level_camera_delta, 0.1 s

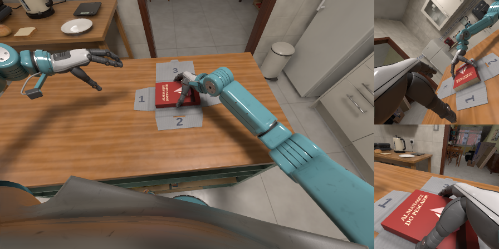R -43 441 421, -59 81 -3, -8 -2 100, 96, tips 15 -21 118, 21 113 120, 4 114 121. L -266 327 386, 48 84 26, -74 54 -39, 96, tips 15 12 123, 21 -106 124, 4 -106 125. Base. Camera 463, 0 86 51, 100 0 0

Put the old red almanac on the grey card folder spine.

R500502500500500500500t501528507i499483505m501488502 L500500500 B500500500
